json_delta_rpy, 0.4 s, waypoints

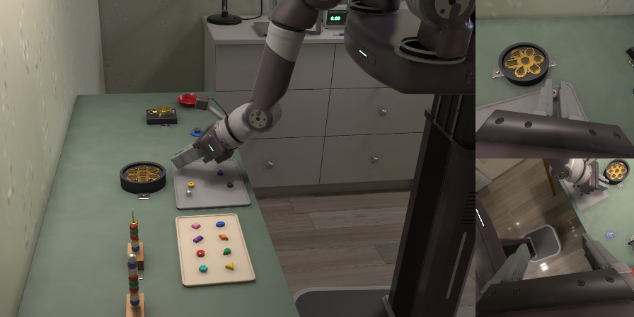R 281 -46 290, 6 43 -90, 98 -21 -4, 94. L 538 112 37, 75 -28 -60, -35 -94 0, 12. Base. Camera 504 1166 582, -8 -89 -46, -100 7 3

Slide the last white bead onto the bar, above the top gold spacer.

{"right": {"position": {"x": -0.3, "y": 0.4, "z": 0.1}, "rotation": {"roll": 0.0, "pitch": -0.1, "yaw": 0.0}}, "left": {"position": {"x": 13.9, "y": 134.8, "z": 68.7}, "rotation": {"roll": 0.0, "pitch": -0.2, "yaw": 10.4}, "grip": 0.00}}
